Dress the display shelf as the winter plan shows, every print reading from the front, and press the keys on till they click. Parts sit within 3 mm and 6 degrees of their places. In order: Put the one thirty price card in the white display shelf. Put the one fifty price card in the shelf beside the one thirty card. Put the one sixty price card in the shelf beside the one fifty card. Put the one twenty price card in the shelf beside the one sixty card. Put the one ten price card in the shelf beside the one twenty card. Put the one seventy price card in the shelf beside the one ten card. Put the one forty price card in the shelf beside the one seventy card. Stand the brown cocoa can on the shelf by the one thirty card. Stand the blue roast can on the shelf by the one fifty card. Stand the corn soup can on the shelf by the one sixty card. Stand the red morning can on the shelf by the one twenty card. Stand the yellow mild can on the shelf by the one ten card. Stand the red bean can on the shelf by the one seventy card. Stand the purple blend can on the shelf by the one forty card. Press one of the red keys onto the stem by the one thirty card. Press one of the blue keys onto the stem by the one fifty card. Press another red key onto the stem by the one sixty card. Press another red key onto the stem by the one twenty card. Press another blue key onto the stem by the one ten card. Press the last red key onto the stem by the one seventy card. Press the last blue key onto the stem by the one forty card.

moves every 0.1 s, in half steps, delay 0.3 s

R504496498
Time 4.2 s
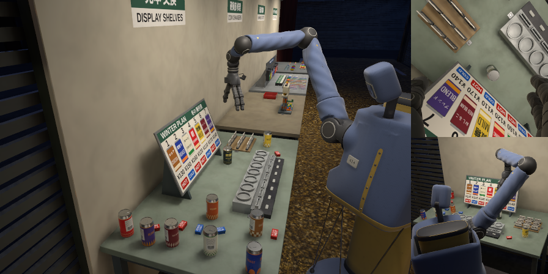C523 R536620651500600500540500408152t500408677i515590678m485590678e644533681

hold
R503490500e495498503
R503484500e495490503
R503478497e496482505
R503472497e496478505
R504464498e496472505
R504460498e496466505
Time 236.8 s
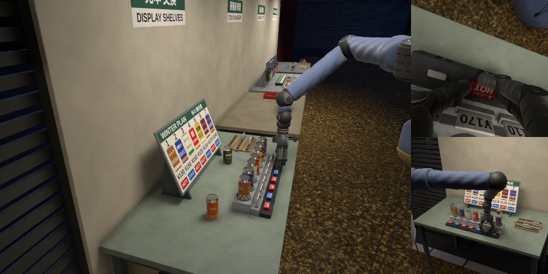C523 R600694607498600494493494400022t500476675i515507671m485536679e686542635

Rt500519493m500470490
R497498497t500509497m500483496
Rt500499500m500500501
Rt500498500i500502500m500501500
Rt500497500i500503501m500502500
Rt500497500i500505500m500503499
R500496497t500490500i500518503m500507499
Rt500488501i500521505m500505499
Rt500492501i500520505m500501499
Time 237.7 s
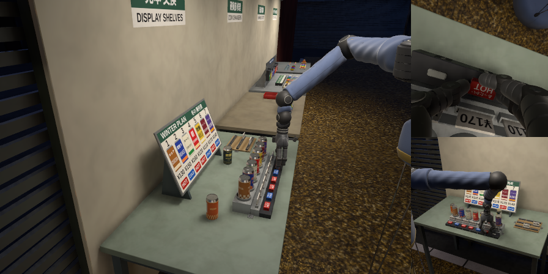C523 R600694607498600494493494400029t500473676i515509672m485538680e686542635

Ri500513503m500496499
R501496498i500507502m500494500
R501480498i500504501m500495500
R500458497500498500500t500504500i500497501
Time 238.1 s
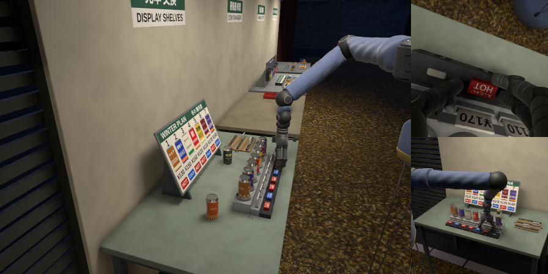C523 R600694607498600494493494400052t500462677i515531677m485542678e686542635

R493424489500490500500t500505500m500494500
R484398481501482498500t500505500i500495500e514482499
R466394466501478498500t500505500i500496500m500494500e494490500
R446402452501474498500t500501500i500499500m500499500e459496502
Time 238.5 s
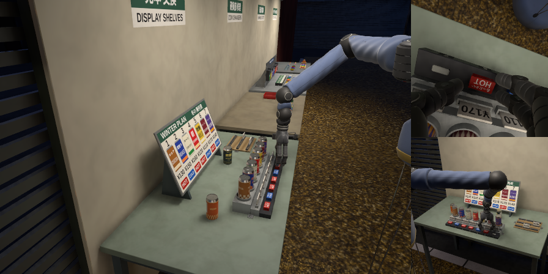C523 R599685606497600494496494400046t500465677i515532678m485536678e689538635

R430418438501470498500t500507499i500495499m500495499e429500503
R418436427501466498500t500501500i500499500m500497500e402504501
R410454421501464498500t500506499i500496499m500495499e382506497
R407466418501462498500t500498500i500501500m500499500e373512492
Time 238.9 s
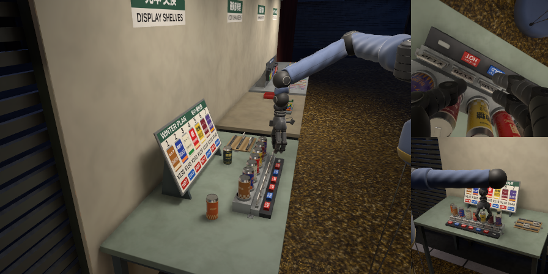C523 R589663597499600495516495401038t500470676i515529678m485531678e684537635

R407476415501460498500e367516484
R407482415503460500500i500502501e366514478
R407490415503460500500e367512471
R408496417502460501500e372514465
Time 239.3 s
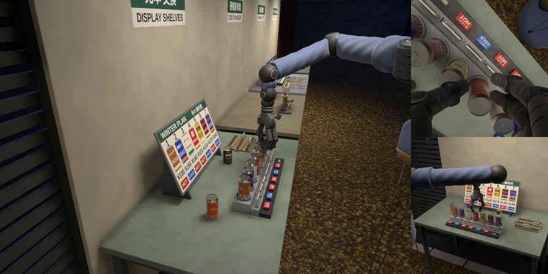C523 R568656580501600495543495410034t500471676i515527677m485528678e657539634

R409502415502460501500
R410504418503460503500
R411512419503460503500
R413520418500462503500
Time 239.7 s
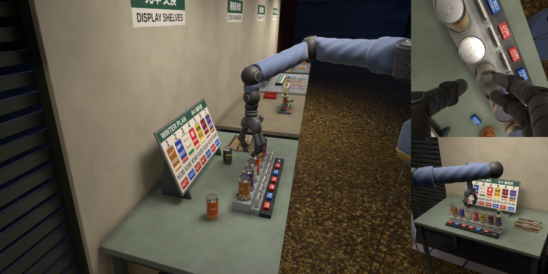C523 R547656561502600497569496428036t500470676i515529678m485528678e628542626

R414532419500462503500
R417542424500464503500e401518434
R423558430502468504500e406518431
R433572437502470504500e416524432
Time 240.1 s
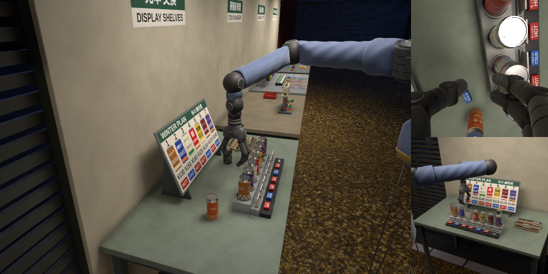C523 R527661543502600499588497452036t500470676i515529678m485528678e602546613

R448584450500472503500
R463590466500478503500
R482582482500484503500
R495566493499488504500
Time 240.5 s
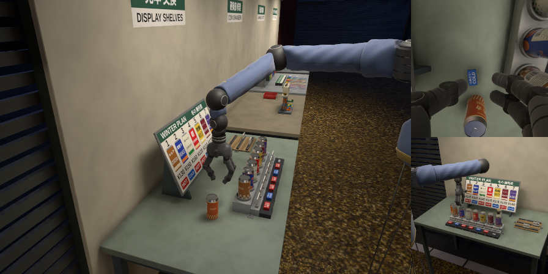C523 R511678529502600500597498474036t500470676i515529678m485528678e583551597

R501544498499494504500
R504526501500498503500
R504510501
hold
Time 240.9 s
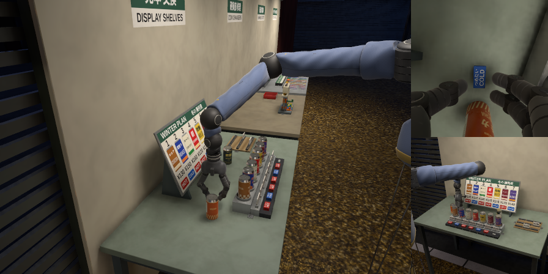C523 R507693526501600500599499484036t500470676i515529678m485528678e578558591

hold
hold
hold
hold
R504496501
